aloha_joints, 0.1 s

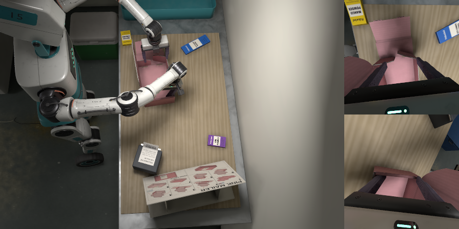R joints 96 11 -116 50 -60 97 118, 502 -150 77, -39 -7 -92, -91 -9 40, 109. L joints 109 12 -122 75 -64 68 143, 533 74 97, 3 -1 -100, 100 0 3, 107. Torso joints 396. Base. Camera 381 -797 1616, 11 33 -94, 98 -20 4
[1.902, 0.216, -2.136, 1.312, -1.116, 1.190, 2.487, 0.84, 1.668, 0.194, -2.021, 0.875, -1.042, 1.689, 2.064, 0.85, 0.396, 0.000, 0.000, 0.000]

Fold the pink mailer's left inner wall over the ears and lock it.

[1.875, 0.211, -2.147, 1.313, -1.114, 1.183, 2.486, 0.84, 1.657, 0.194, -2.034, 0.898, -1.082, 1.615, 2.076, 0.84, 0.394, 0.000, 0.000, 0.000]
